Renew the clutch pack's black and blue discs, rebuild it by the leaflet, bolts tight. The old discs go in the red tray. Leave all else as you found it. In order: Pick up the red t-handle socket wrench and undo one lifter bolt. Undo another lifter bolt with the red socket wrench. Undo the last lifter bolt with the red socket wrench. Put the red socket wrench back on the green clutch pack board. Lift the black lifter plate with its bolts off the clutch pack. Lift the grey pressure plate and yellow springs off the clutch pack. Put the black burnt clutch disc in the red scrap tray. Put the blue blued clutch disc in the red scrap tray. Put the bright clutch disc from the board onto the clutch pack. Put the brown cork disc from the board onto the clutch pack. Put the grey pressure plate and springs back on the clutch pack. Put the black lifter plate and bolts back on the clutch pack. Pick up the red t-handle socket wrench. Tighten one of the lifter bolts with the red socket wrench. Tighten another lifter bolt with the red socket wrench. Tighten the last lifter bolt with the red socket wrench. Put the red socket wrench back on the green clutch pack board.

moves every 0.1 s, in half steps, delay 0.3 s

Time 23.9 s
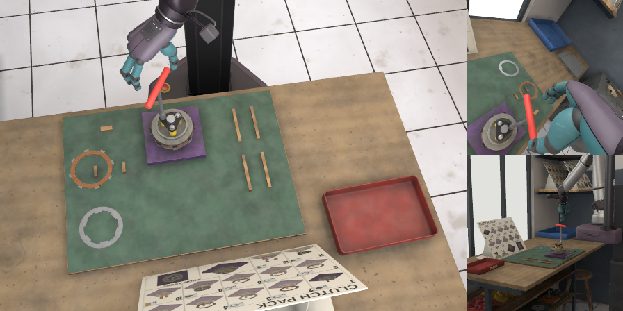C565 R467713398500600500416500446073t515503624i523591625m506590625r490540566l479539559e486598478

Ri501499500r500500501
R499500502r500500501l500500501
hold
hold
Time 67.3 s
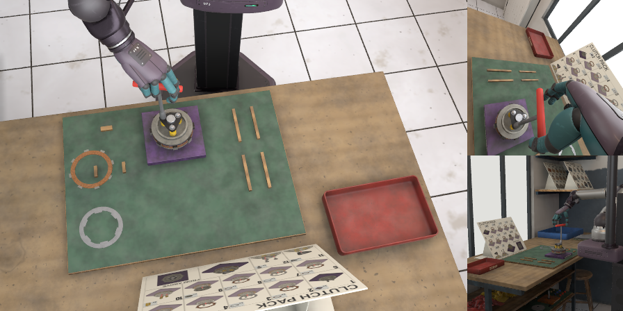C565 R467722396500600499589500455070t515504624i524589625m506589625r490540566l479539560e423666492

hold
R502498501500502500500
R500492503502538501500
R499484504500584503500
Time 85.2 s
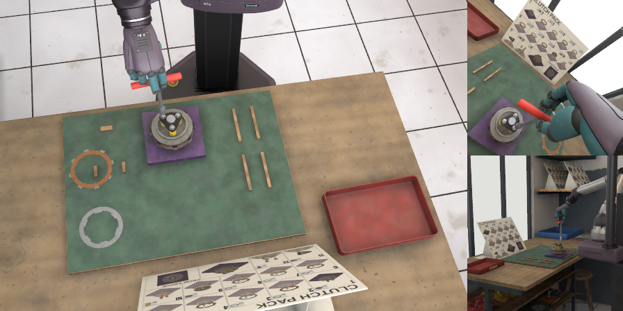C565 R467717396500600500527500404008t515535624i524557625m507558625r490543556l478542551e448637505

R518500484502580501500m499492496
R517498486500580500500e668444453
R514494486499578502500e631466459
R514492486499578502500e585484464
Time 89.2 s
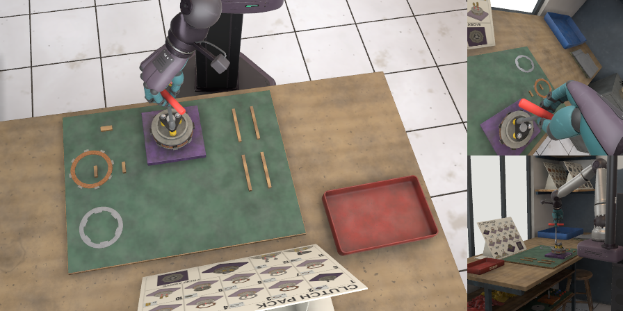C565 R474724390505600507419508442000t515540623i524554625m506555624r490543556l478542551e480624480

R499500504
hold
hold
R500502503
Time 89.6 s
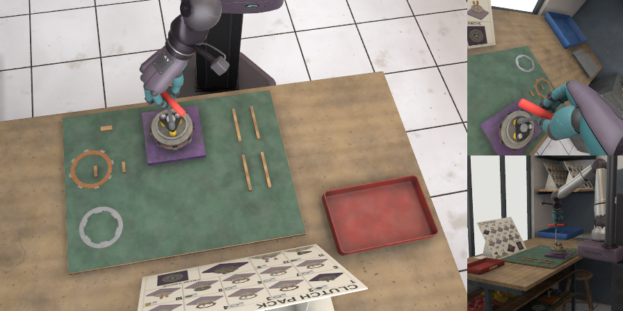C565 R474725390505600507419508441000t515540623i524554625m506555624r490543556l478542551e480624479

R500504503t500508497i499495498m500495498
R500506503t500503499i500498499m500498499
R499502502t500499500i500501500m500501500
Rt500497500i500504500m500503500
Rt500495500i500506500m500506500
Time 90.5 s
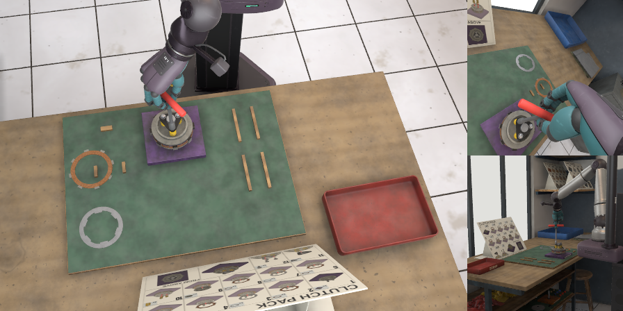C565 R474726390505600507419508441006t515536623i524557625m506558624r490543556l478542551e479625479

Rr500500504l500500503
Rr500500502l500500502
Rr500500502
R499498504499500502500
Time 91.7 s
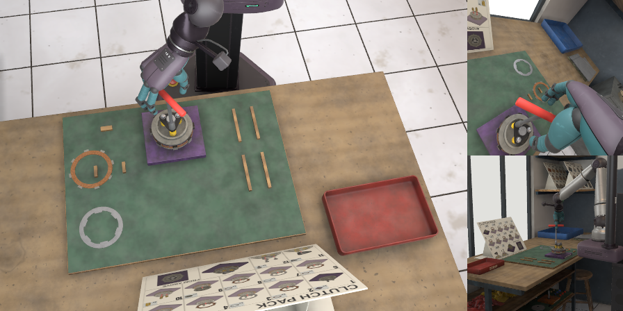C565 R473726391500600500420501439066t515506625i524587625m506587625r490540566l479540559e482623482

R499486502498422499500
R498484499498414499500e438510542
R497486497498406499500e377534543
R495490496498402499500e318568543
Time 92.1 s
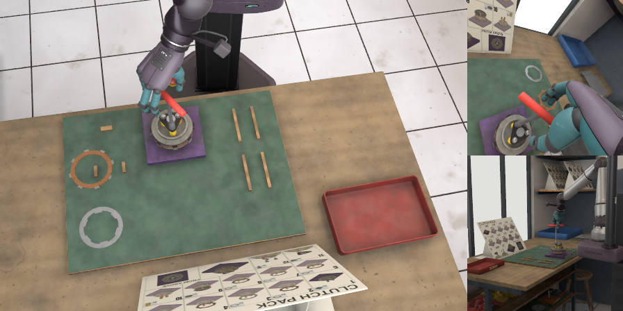C565 R472725391500600501440501420066t515506625i524587625m506587625r490540566l479539560e482622487

R495490496496398499500
R495490496496396499500
R497492497496394499500
R498496496498392499500
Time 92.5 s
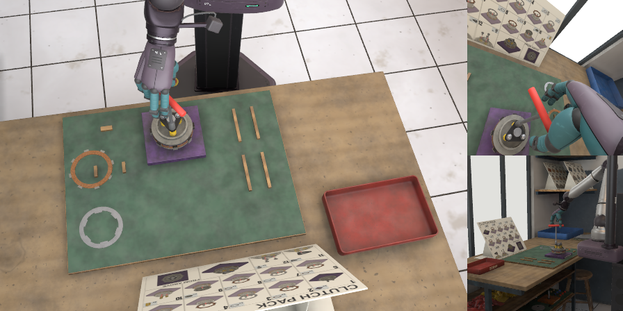C565 R473724391500600502486502401066t515506625i524587625m506587625r490540566l479539560e467626493

R500498497498392499500
R503500497498390499500
R504500498498390499500e439634417
R506500500500390500500
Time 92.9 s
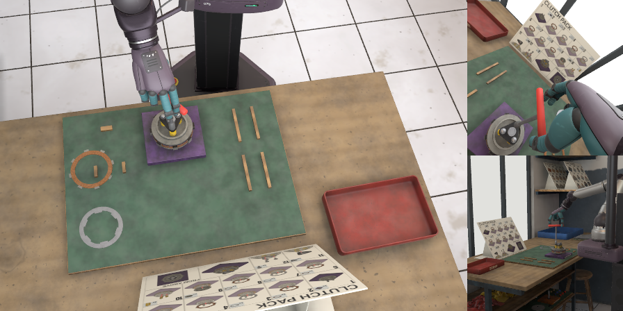C565 R472723390500600501544501410066t515506625i524587625m506587625r490540566l479539560e434650495

R506500500500408500500
R506500502500440500500
hold
hold
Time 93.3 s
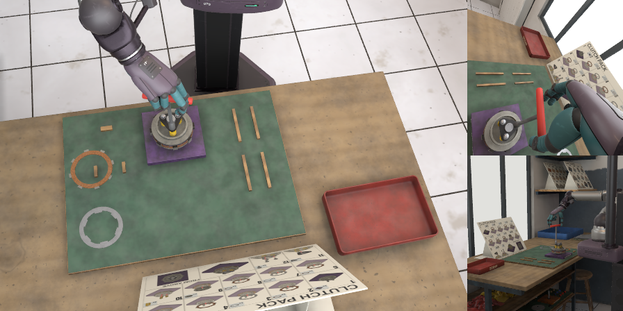C565 R472723389500600500591500458066t515506625i524587625m506587625r490540566l479539560e421676480

hold
hold
hold
hold
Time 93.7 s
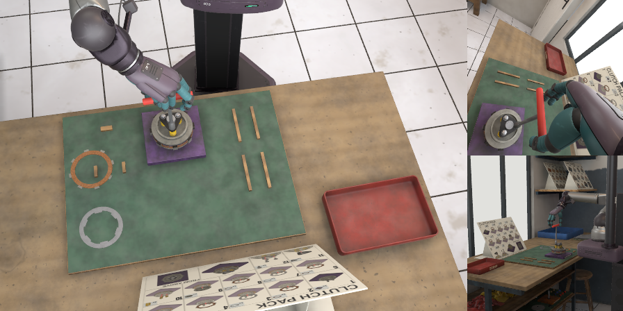C565 R473723389500600499597500476066t515506625i524587625m506587625r490540566l479539560e421678477

R503498500
R504498501
hold
hold
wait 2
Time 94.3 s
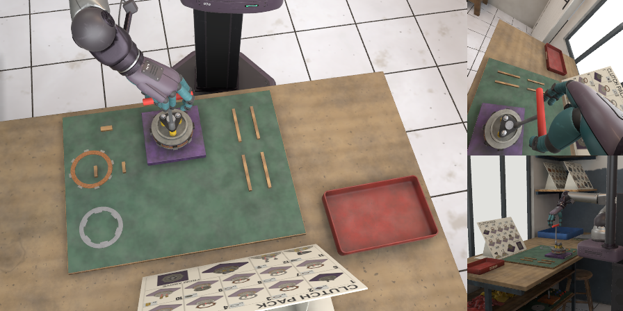C565 R473723389500600500597500476066t515506625i524587625m506587625r490540566l479539560e421678477

R500492503500548500500t500498500i500502500m500502500e501470543
R497484503500596500500e513424587
R496476507500630500500e540374614
R496474507500640500500e582334608
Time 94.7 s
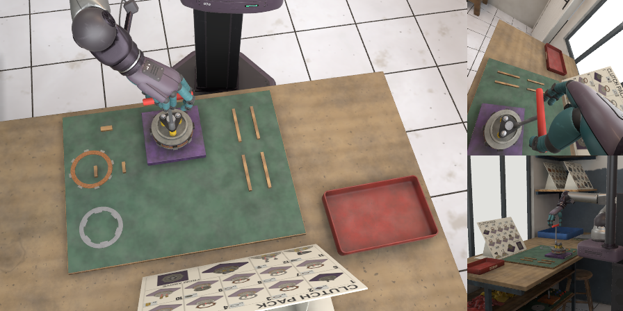C565 R473723389500600500597500475066t515506625i524587625m506587625r490540566l479539560e421678477

R499478507498634499500
R500480506498626499500
R499484507497618500500e686332533
R501490508497612500500e706354506
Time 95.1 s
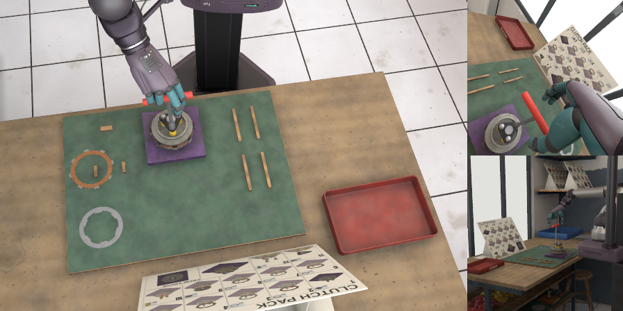C565 R472719389499600501559501419069t515504625i524589625m506589625r490540566l479539560e426661491

R502496507499610502500e716384483
R503498505500610500500
R502494504497610500500
R500490503496612502500e597476459
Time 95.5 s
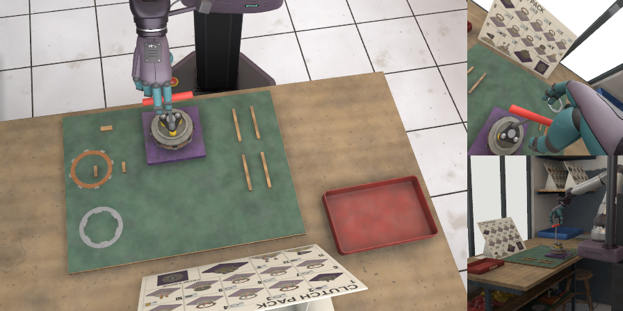C565 R472717390500600501497501400069t515504625i524589625m506589625r490540566l479539560e453633498

R499490504496622502500e533498442
R499494504499634502500e487516413
R500498503500644503500
R504500501500650503500
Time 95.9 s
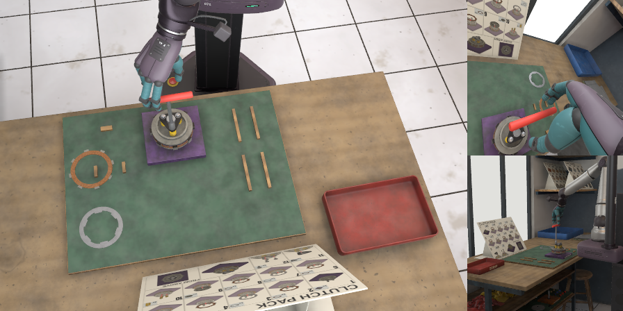C565 R473717391501600501439501421069t515504625i524589625m506589625r490540566l479539560e482622492

R506508502503652503500
R507518504503650503500
R505530504504584501500
R502538504503492503500
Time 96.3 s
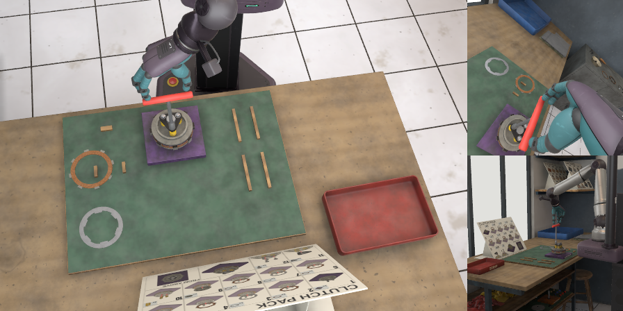C565 R473717391501600499401501489069t515504625i524589625m506589625r490540566l479539560e479625477

R498532506503410500500e498478553
R495518506500368500500e501460598
R495506503500352500500e509458617
R496502502502348501500
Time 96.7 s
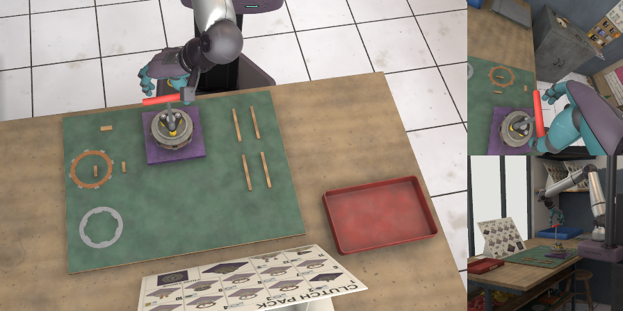C565 R474721391500600499403500525069t515504625i524589625m506589625r490540566l479539560e478631462

R497500500500356503500
R499500502499368502500e503484583
R500500500497378500500
R497500497498386499500e415520551
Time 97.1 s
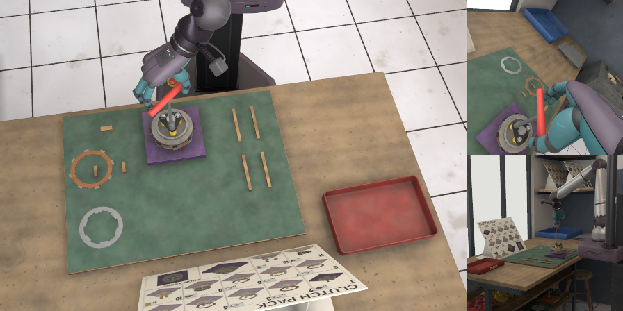C565 R473723391501600501415501448070t515504625i524589625m506589625r490540566l479539560e479625479

R495498496497390500500e352550546
R495494493496392499500
R494490495494392498500e299612535
R495490496495390496500e316630518
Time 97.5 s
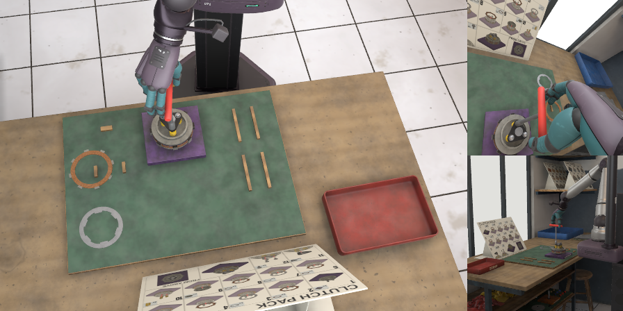C565 R473724391500600502467502406070t515504625i523589625m506589625r490540566l479539560e476623491

R498492496497386497500
R503496497498376499500
R504498495498368499500
R504500498498358499500
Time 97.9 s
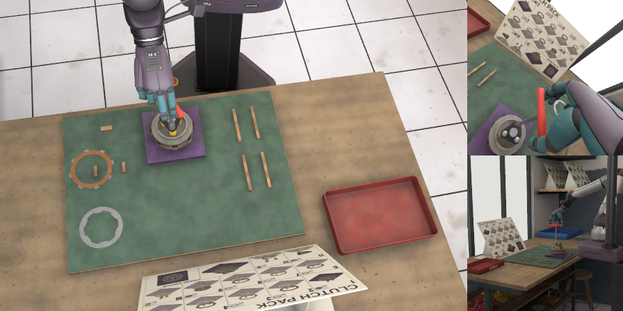C565 R472723390500600501527501404070t515504625i523589625m506589625r490540566l479539560e446638496

R506502500498366499500
R506502500500406497500
R504500501501450498500
hold
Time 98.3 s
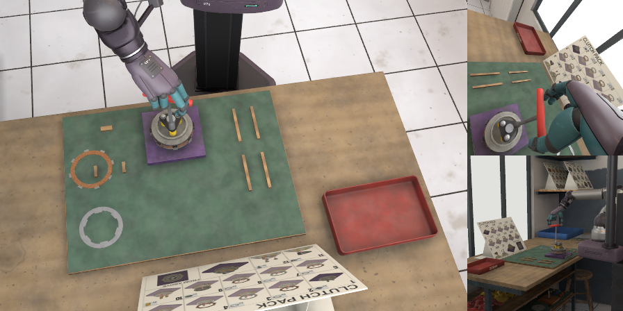C565 R472723389499600500585501447070t515504625i524589625m506589625r490540566l479539560e424665488

hold
R502498501500498500500
hold
hold
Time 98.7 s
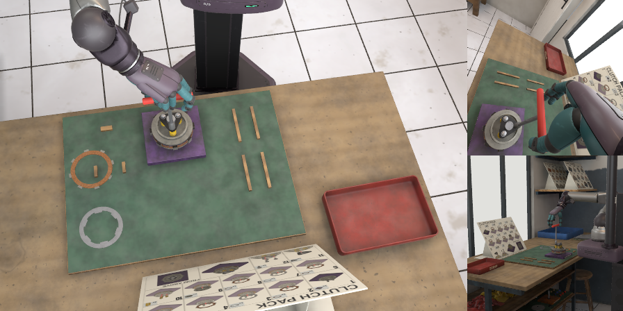C565 R473723389500600500597500475070t515504625i523589625m506589625r490540566l479539560e422675477

R500492503500548500500e501470545
R499484504500594503500e516424587
R496476507499628502500
R498474509500638500500
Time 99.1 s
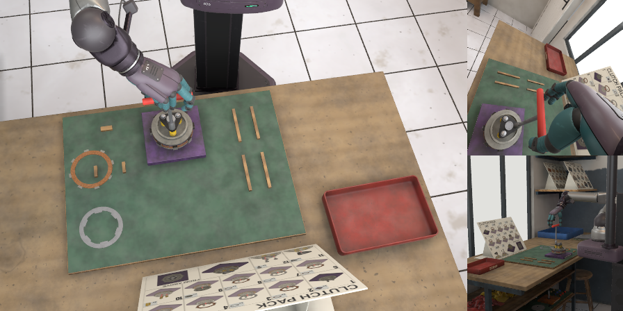C565 R473723389501600500597499475070t515504625i524589625m506589625r490540566l479539560e422675477

R499478507498632499500
R500480506498624499500
R500484506497618500500e686340531
R500490506497612500500e708360505
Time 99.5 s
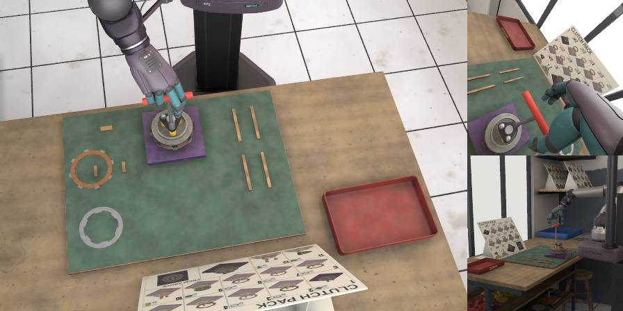C565 R472719389499600501560501420070t515504625i524589625m506589625r490540566l479539560e427659491

R500494506499610502500e718388482
R500496506499608502500
R502492504497608500500
R500490506497606500500e594480466
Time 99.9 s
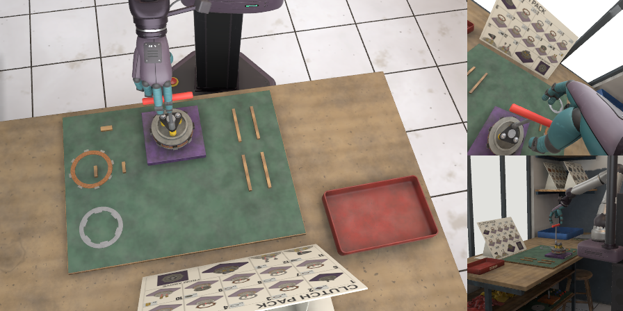C565 R472718390500600501498501400070t515504625i524589625m506589625r490540566l479539560e455632498

R500490506497612500500e531498453
R499494504499626502500e489514426
R500498503500640503500
R503498500500648503500
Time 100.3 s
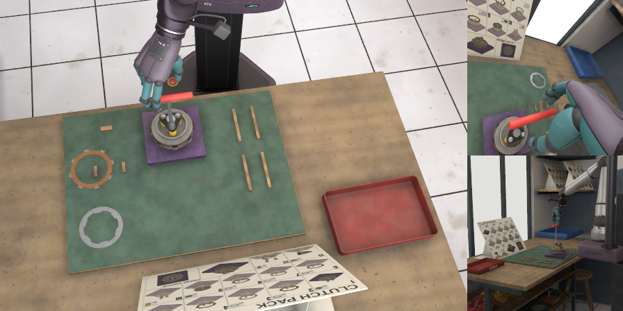C565 R473717391502600501436502423070t515504625i524589625m506589625r490540566l479539560e484621491

R504504501502652504500
R506516502503652503500
R507528504505608504500
R505536504504520501500
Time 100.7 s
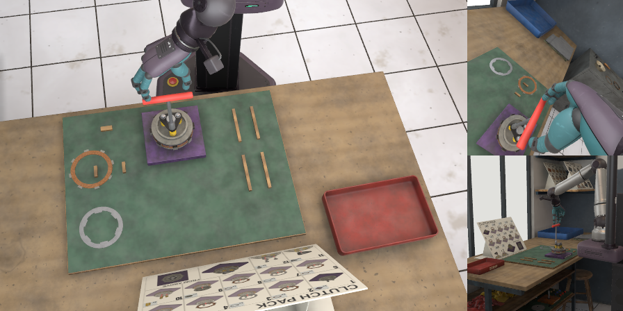C565 R473716391502600499402502482070t515504625i524589625m506589625r490540566l479539560e481624479

R499534504503434500500e496486533
R495522506500378500500e500462587
R493510505500356500500e510456613
R496504502502348501500e519458620
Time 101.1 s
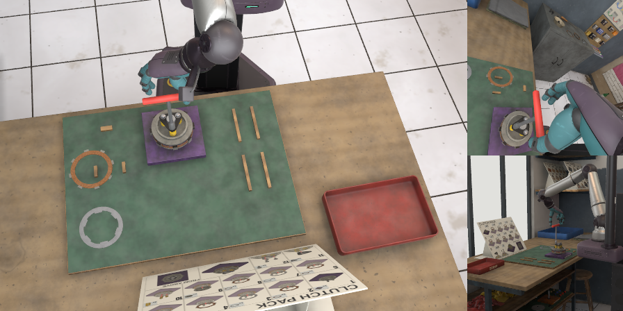C565 R474721391500600499404500529070t515504625i524589625m506589625r490540566l479539560e479631462

R499502502500354503500
R499500502499366502500
R499498502497380500500e489492569
R497498500497390500500
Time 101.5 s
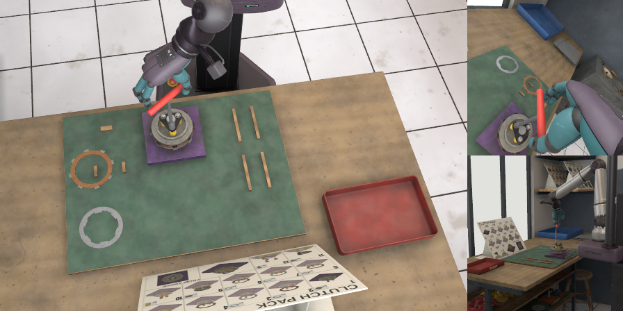C565 R473723391501600501417501445070t515504625i524589625m506589625r490540566l479539560e481624482

R495498496497394500500e387530544
R497498495497394500500
R495494493496394499500e296594538
R494490495495392496500e302614527
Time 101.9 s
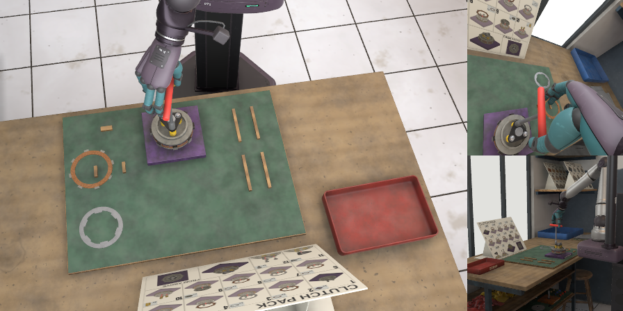C565 R473723391500600502460502408070t515504625i524589625m506589625r490540566l479539560e480623490

R495492496497388497500e316636510
R500494497497380497500
R503498497498372499500
R504498498498362499500
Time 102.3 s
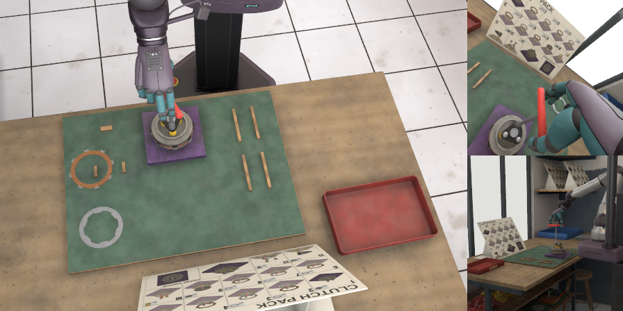C565 R472723390500600501519501402070t515504625i524589625m506589625r490540566l479539560e452634495

R504500498498356499500
R506502500500384497500
R506502500501428498500
hold
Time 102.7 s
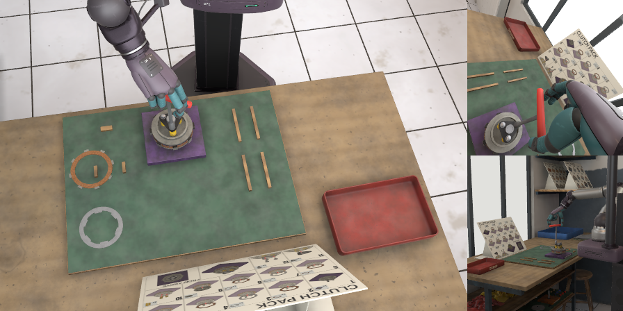C565 R472722389499600500579501439070t515504625i524589625m506589625r490540566l479539560e427660490

hold
R502498504500498500500
R502498501
R502496501500514500500e498496512
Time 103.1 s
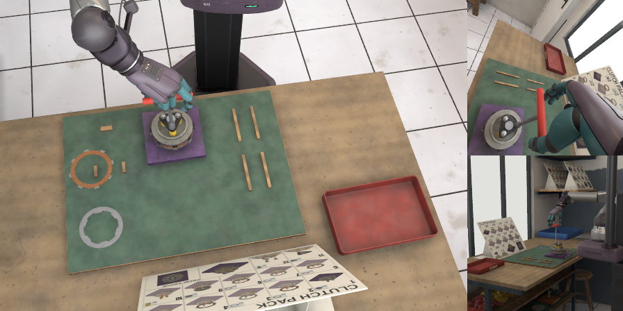C565 R473723389500600500597500476070t515504625i524589625m506589625r490540566l479539560e422674478

R500488503500556500500
R497482503500600500500
R496478507499628502500
R498476509500636500500e600336599
R499480507500632500500e640324576
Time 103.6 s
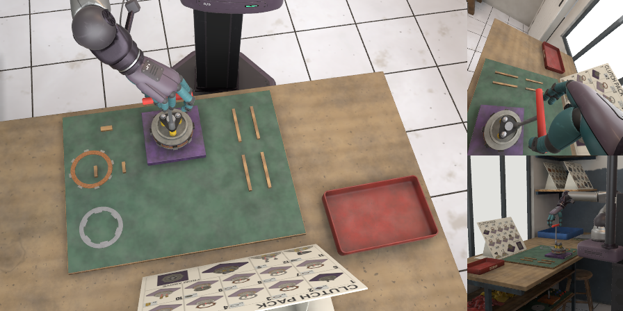C565 R473722389500600500592500461070t515504625i524589625m506589625r490540566l479539560e423668484

R499480507498624499500e670334549
R499484507497616500500e692350523
R500490506499610502500e713372498
R500496506499606502500e717400478
